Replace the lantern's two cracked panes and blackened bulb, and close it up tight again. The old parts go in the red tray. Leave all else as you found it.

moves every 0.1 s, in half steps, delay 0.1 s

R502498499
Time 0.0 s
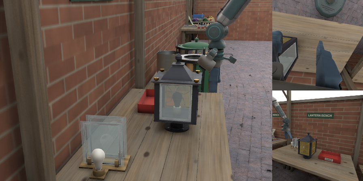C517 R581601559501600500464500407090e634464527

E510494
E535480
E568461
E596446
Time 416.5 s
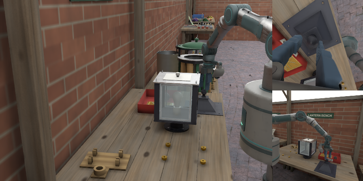C517 R608646707500600499554500416047e624525632

R502542497
R499532502
R497520505
R496508502
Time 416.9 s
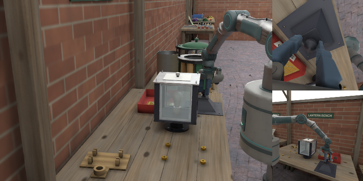C517 R608653708500600499554500416047e624532633

hold
hold
R501496498501498498480
hold
R501496498502500501500
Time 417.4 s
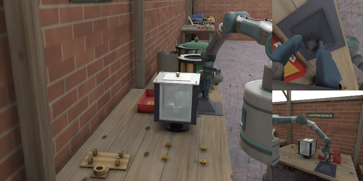C517 R607654708500600500555500416047e624532633

hold
R501492498502500501500
R501490498502500501493
R501490498502500501504
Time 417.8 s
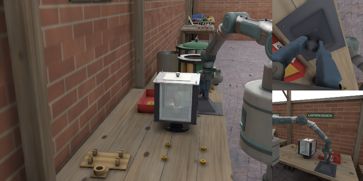C517 R608654708500600499554499416032e624533633

hold
R501492498
hold
hold
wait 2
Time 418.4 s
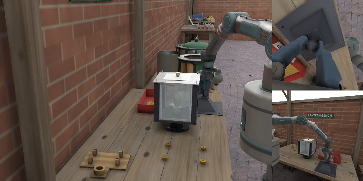C517 R608654708500600499554499416032e624533633

hold
R499488497
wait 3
R501492498
hold
R501486498
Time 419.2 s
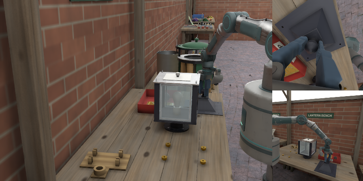C517 R607654708500600500554500416032e624532633

R501472498
R501450498
R502424497
R502404497
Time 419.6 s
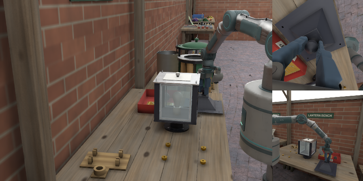C517 R607650708500600500554500416032e624529632

R502386497
R500374496
R500368493
R496366488
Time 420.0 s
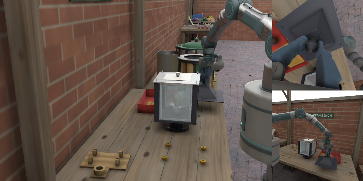C517 R607627708500600500554500416032e625510627

R491368485
R484370480
R478372474
R469376466
